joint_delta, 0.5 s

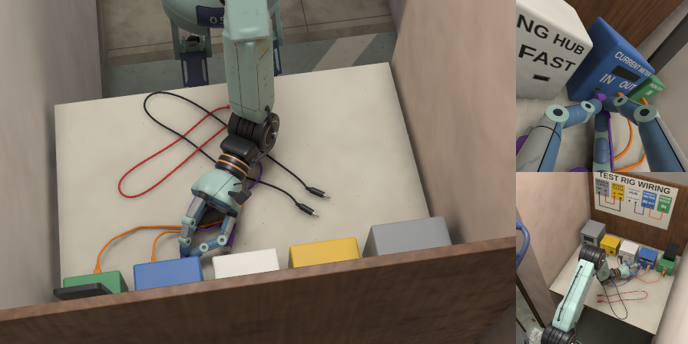R joints 0 49 109 -142 67 -108, 622 -149 42, 79 -58 -21, -55 -82 17, 5, tips 0 -9 146, 10 5 147, -11 5 146. Torso joints 266. Base. Camera 1126 -98 1328, -44 6 -90, 16 99 -1

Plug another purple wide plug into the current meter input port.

R501502492501495496495t500504498i492496496m507497497 B500500500
